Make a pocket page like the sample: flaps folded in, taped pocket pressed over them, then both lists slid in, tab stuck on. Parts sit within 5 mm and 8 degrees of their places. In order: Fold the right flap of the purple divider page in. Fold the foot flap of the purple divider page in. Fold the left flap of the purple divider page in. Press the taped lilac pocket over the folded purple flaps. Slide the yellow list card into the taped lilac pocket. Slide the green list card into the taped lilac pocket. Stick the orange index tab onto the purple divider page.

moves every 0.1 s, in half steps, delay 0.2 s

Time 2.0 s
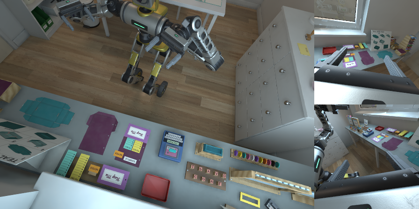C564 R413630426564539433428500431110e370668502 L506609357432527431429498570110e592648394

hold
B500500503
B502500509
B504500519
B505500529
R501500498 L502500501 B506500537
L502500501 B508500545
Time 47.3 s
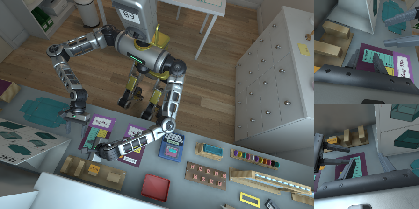C564 R407692295483566427403500523068e378654396 L421701283426564521521492597040e523675308

L499504502
hold
hold
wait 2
L500510500502502501500
L502522501503502499500
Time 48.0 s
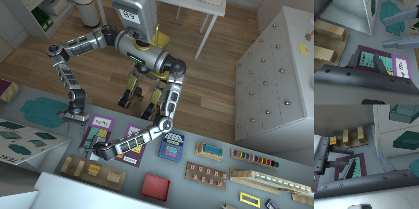C564 R407692295483567427403500523068e377654396 L419702285427564523522490597040e521675309

L501524503
L501518503
L502510510
L507510519
L509508533
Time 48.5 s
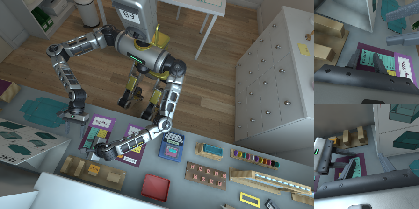C564 R407692295483567427403500523068e377654396 L419706286427564525523489597040e520677309

L510508544
L511508547
L512508545
L510508536
L507506523
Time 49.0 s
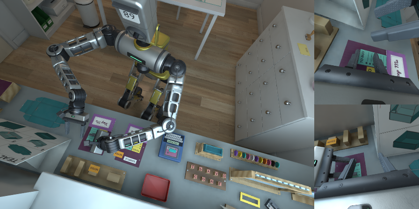C564 R407692295483567427403500522068e377654396 L421706296426563524523490597040e528681310

L504498511
L504484502
L511462492500498500500
L526448483
R507500494 L550454473496496500500e541488493
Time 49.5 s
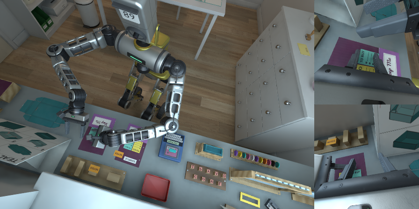C564 R407692295483567427403500522068e377654396 L423704300427564524523489597040e531680309

R515498483 L574466464494494499500e564490495
R527496466 L590472459496492500500
R540494453499502502500 L596470457496492500500
R553492439 L598472456494492499500
R563490428500502500500e566492425 L596474457494492499500
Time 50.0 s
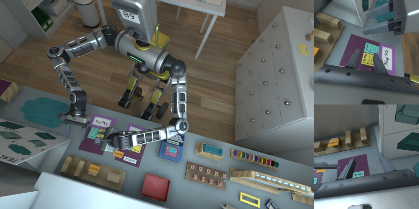C564 R411691289483567427403500523068e382654388 L441693290426565517517493598040e549675307

R568490421500502500500e578488424 L584478462494492499500
R568492421497502501500e584492429 L568480468496494500500
R564492424497502501500 L548488478497496501500
R558494428 L528492487498498499500
R543508436 L511496494
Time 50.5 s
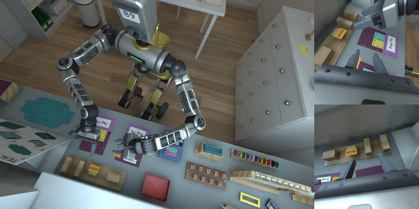C564 R427689271481566427403500525068e399652372 L462687280425565509510499599040e564671310

R525524448
R509526467498502499500
R501520483
R497512492
hold
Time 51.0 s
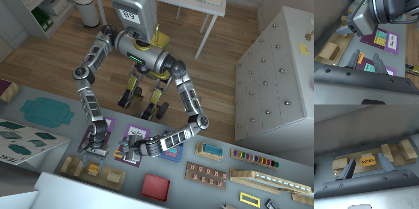C564 R437693255480566427403500526068e420654361 L466686279425566507509499600040e566670311

hold
hold
R497510501
R497518501
R498518499
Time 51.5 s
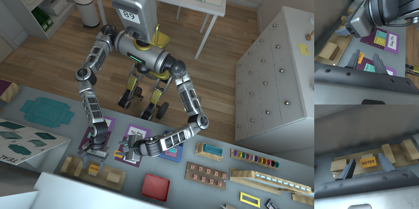C564 R436695254480566427403500526068e420655361 L466686279425566507509499600040e566670311

R498514499
hold
hold
R500500500500498500480
hold
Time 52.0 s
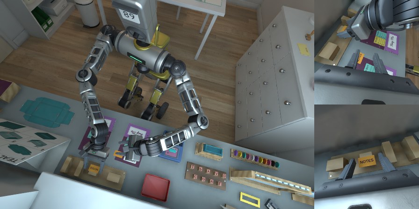C564 R436698254480566427403500526068e421657361 L466686279425566507509499600040e566670311

hold
hold
R500498500
R500490500
R501482503
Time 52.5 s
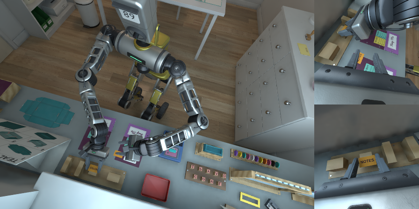C564 R436698254481566427403500525049e420657362 L466686279425566507509499600040e566670311

R505480518
R505480536
R490488555
R474498570
R448506573502498501500
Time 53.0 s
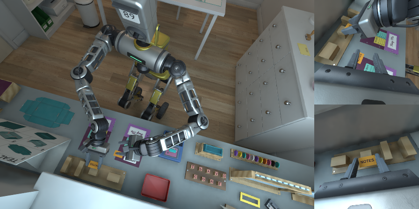C564 R436693262481565427403500525049e411655365 L466686279425566507509499600040e566670311

R427512570
R420514566500498500500
R424516564e426502567
R437526550501498498500
R455534534
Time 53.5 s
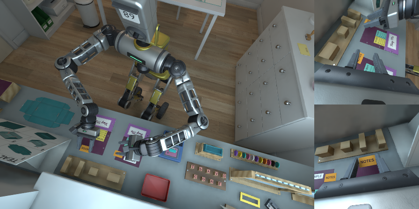C564 R420695279482565426403500524049e392656378 L466686279425566508509499600040e566670311

R476534518502498501500
R492524507
R499512502
R500506500
hold
